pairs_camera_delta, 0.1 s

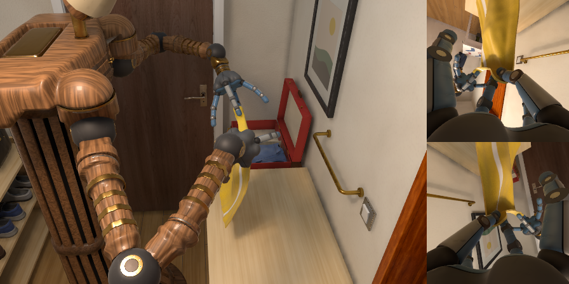R 115 20 1291, 26 2 97, -37 -92 12, 0, tips 0 -5 181, 116 0 177, 0 12 182, -116 0 177. L 103 -122 1482, 33 90 -27, 32 17 93, 0, tips 0 9 181, 115 0 177, 1 -8 183, -115 0 177. Base. Camera 1341, -1 -81 -58

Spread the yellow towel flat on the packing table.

R: position x=-13 y=-15 z=-12 rotation rx=+0.2 ry=-0.4 rz=+0.8 thumb thumb_x=+0 thumb_y=+26 thumb_z=-17 index index_x=+0 index_y=+0 index_z=+0 middle middle_x=+0 middle_y=-40 middle_z=-29 ring ring_x=-1 ring_y=+0 ring_z=+0 | L: position x=-13 y=-15 z=-13 rotation rx=-0.5 ry=-0.6 rz=+0.9 thumb thumb_x=+0 thumb_y=-27 thumb_z=-18 index index_x=+0 index_y=+0 index_z=+0 middle middle_x=+0 middle_y=+41 middle_z=-29 ring ring_x=+0 ring_y=+0 ring_z=+0 | base forward=+0 left=+0 turn_left=+0.0
